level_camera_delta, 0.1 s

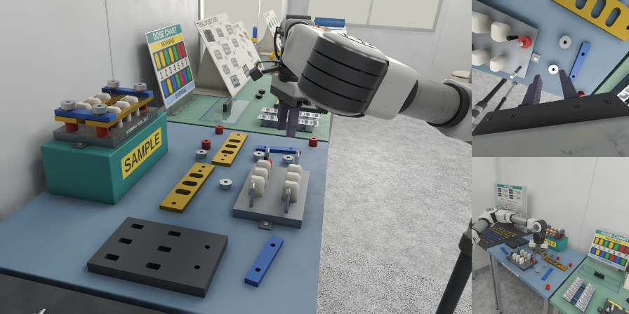R 134 332 851, 0 100 0, -37 0 93, 35. Base. Camera 429, 2 44 90, 100 -4 0

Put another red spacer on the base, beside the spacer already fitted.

R522506527500549500500 B500500500
